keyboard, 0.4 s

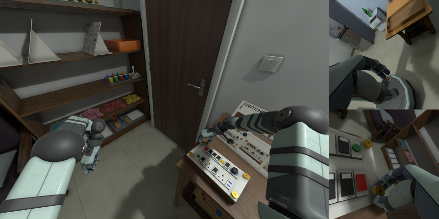R 246 568 430, 0 100 -1, -98 0 22, 18, tips 12 24 104, 20 55 105, 5 55 105, -8 34 54. L -345 533 274, 0 100 1, 24 -1 97, 31, tips 13 -17 104, 19 -61 106, 5 -61 105, -8 -34 55. Base. Camera 1413, 0 59 81, 100 0 0

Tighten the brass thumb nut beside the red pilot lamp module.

R> a2 f2 e51 l1 x15 thumb 1 -1 1 index 1 1 1 middle 0 1 0 ring 0 0 -1 L> x1
